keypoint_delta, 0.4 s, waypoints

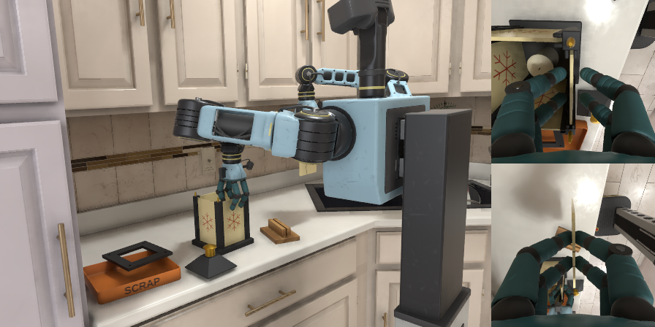R 216 154 1391, 1 100 -2, 70 -2 -72, 0, tips 19 -6 130, 19 7 130, -19 7 130, -19 -5 130. L -52 334 1197, -1 100 1, 70 2 -72, 15, tips 18 16 131, 19 -16 131, -19 -16 131, -19 16 131. Base. Camera 483, -1 17 99, 100 4 0

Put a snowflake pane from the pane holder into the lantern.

R500500500t500518490i500466474m500466474r500531476 L490436494519500480481499519t500514500i500487500m500487500r500513500 B500500500
